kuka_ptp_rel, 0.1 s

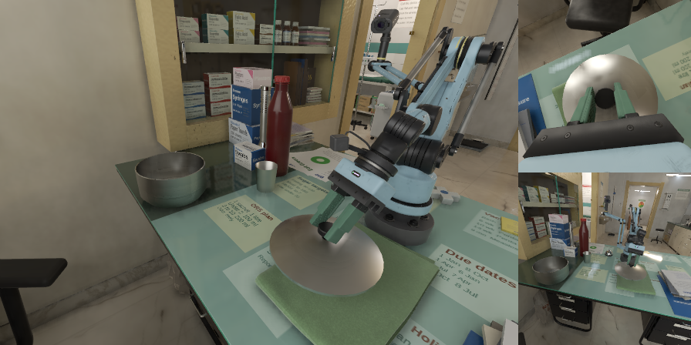R joints -53 -31 118 -16 57 -153, 227 217 137, 51 29 -81, 50 -87 0, 35. Camera 310 598 428, 10 -89 -45, -99 -12 3

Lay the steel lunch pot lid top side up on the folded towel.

PTP_REL {A1 -2.46, A2 0.79, A3 4.20, A4 -0.77, A5 0.03, A6 0.92}
GRIP(0.0)
